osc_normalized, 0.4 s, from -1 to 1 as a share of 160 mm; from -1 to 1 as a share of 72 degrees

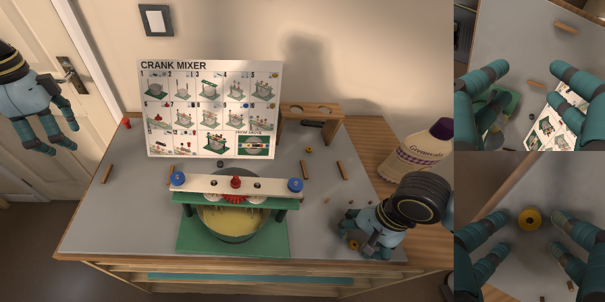R 302 -325 881, 0 0 -100, 72 69 0, 41, tips 18 -29 131, 19 29 131, -19 29 131, -19 -29 131. L 418 323 1124, 0 0 -100, 94 34 0, 38, tips 19 27 131, 19 -27 131, -19 -27 131, -19 27 131. Base. Head 0 50. Camera 130 0 1428, 64 0 -77, 0 -100 0

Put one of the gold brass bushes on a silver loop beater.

[0.000, 0.000, 0.000, 0.000, 0.000, 0.000, 0.73, 0.000, 0.080, 0.000, 0.000, -0.088, 0.000, 0.000, -0.091, 0.000, 0.000, 0.085, 0.001, 0.000, 0.000, 0.000, 0.000, 0.000, 0.000, 0.33, 0.000, 0.000, 0.000, 0.000, 0.000, 0.000, 0.000, 0.000, 0.000, 0.000, 0.000, 0.000, 0.000, 0.000, 0.000, 0.000, 0.000]
